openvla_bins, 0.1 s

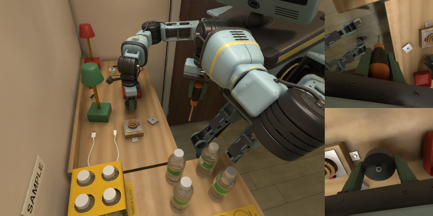R -152 -18 857, -7 74 67, -26 -66 71, 57. L 119 -49 630, -7 73 67, -97 -21 12, 29. Base. Camera 631, 7 -74 -67

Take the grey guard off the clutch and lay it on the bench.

127 132 136 128 128 128 118 128 128 128 128 128 128 0 128 128 128
